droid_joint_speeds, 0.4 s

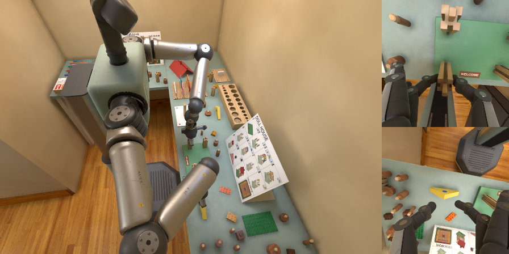R joints 99 86 -120 136 -75 -14 33, 300 -373 187, -1 1 -100, -26 97 1, 37, tips 0 -28 145, 23 102 130, 0 27 147, -23 103 129. L joints 89 1 -122 112 -60 -12 -71, 323 -10 104, -2 0 -100, 1 -100 0, 18, tips 0 18 144, 23 -87 141, 0 -17 146, -23 -78 145. Torso joints 846. Base. Camera 209 -639 1035, 11 62 -78, 99 -16 2

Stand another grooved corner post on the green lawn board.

[0.00, 0.00, 0.00, 0.00, 0.00, 0.00, 0.00, 0.70, 0.000, 0.000, 0.000, 0.000, 0.000, 0.000, 0.000, 0.000, 0.000, 0.000, 0.000, 0.000, -0.05, -0.01, -0.03, -0.06, 0.03, -0.03, -0.04, 0.98, 0.000, 0.000, 0.000, 0.000, 0.000, 0.000, 0.000, 0.000, 0.000, 0.000, 0.000, 0.000, 0.000, 0.000, 0.000, 0.000]
